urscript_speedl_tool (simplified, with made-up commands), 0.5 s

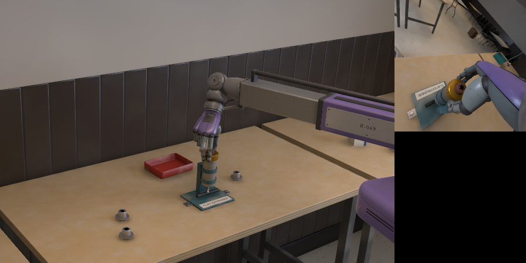R 84 821 1868, 0 100 0, -34 0 -94, 54, tips 18 12 123, 25 81 123, 6 82 123, -8 28 67, -17 31 57. Base. Camera 986, 2 37 93, 100 -5 0

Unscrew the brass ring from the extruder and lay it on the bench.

speedl(in_tool([-0.001, -0.001, -0.001, 0.00, 0.00, 2.05]), a=5)
rq_move(88)
set_thumb([-0.003, 0.001, 0.000])
set_index([-0.001, 0.003, 0.000])
set_middle([0.000, 0.000, 0.000])
set_ring([0.000, 0.004, 0.015])
set_little([-0.002, 0.001, 0.019])
set_base([0.000, 0.000, 0.000])
